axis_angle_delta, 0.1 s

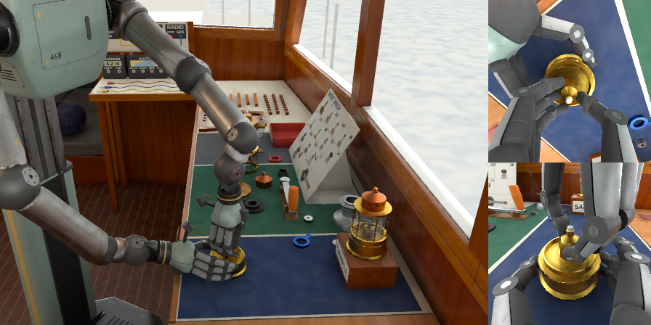R 573 -4 32, 75 61 -26, 65 -75 10, 88, tips 0 -54 145, 23 74 147, 0 52 147, -23 50 146. L 588 3 68, 0 0 -100, 11 99 0, 21, tips 0 18 144, 23 -16 145, 0 -21 147, -23 -9 144. Base. Camera 1066 -861 810, -40 80 -45, 89 45 0

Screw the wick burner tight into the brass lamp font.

right position: 0.1 -0.2 -0.1; rotation: -0.05 0.78 -0.62 0.1; gripper: 7.3; thumb: 0.0 2.0 -0.1; index: 0.0 -0.1 0.0; middle: 0.0 -1.3 0.0; ring: 0.0 -1.6 -0.1
left position: -0.2 -0.3 0.0; rotation: 0.00 0.00 -1.00 25.5; gripper: 0.6; thumb: 0.0 -0.9 -0.3; index: 0.0 0.3 -0.1; middle: 0.0 0.9 -0.3; ring: 0.0 -0.3 0.1
base: 0.0 0.0 0.0
